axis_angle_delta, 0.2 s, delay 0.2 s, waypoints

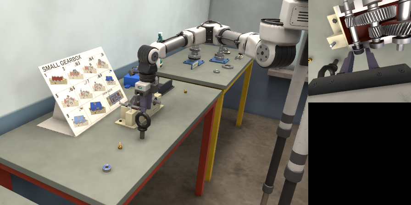R 687 44 74, 0 0 -100, -19 -98 0, 32. Base. Camera 360 1086 569, 25 -88 -40, -96 -29 5

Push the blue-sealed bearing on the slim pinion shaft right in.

position: -1.1 0.3 -0.3; rotation: -0.19 -0.98 0.09 6.0; gripper: 3.2
base: -0.1 0.0 0.0
